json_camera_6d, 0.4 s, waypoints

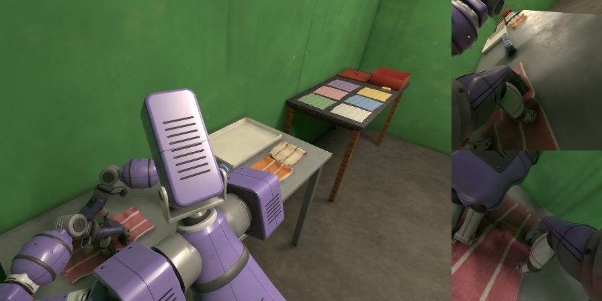R -497 301 1032, -6 83 56, -65 39 -65, 53, tips 15 10 124, 21 78 125, 4 77 125, -12 73 122. L -394 349 969, -5 82 57, -65 41 -64, 49, tips 15 -14 124, 21 -78 125, 4 -78 125, -12 -73 122. Base. Camera 1702, 5 -83 -56
{"right": {"position": [-0.497, 0.301, 1.032], "rotation": [0.760, 0.395, -0.516, -0.648, 0.394, -0.653], "gripper": 0.053, "thumb": [0.015, 0.010, 0.124], "index": [0.021, 0.078, 0.125], "middle": [0.004, 0.077, 0.125], "ring": [-0.012, 0.073, 0.122]}, "left": {"position": [-0.394, 0.349, 0.969], "rotation": [0.760, 0.396, -0.515, -0.648, 0.407, -0.644], "gripper": 0.049, "thumb": [0.015, -0.014, 0.124], "index": [0.021, -0.078, 0.125], "middle": [0.004, -0.078, 0.125], "ring": [-0.012, -0.073, 0.122]}, "base": [0.000, 0.000, 0.000]}

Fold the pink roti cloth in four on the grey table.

{"right": {"position": [-0.496, 0.304, 1.034], "rotation": [0.760, 0.393, -0.517, -0.648, 0.395, -0.651], "gripper": 0.038, "thumb": [0.015, 0.018, 0.125], "index": [0.021, 0.071, 0.126], "middle": [0.004, 0.071, 0.126], "ring": [-0.012, 0.064, 0.122]}, "left": {"position": [-0.394, 0.352, 0.970], "rotation": [0.760, 0.393, -0.517, -0.648, 0.402, -0.647], "gripper": 0.037, "thumb": [0.015, -0.020, 0.124], "index": [0.021, -0.072, 0.125], "middle": [0.004, -0.072, 0.125], "ring": [-0.012, -0.065, 0.122]}, "base": [0.000, 0.000, 0.000]}
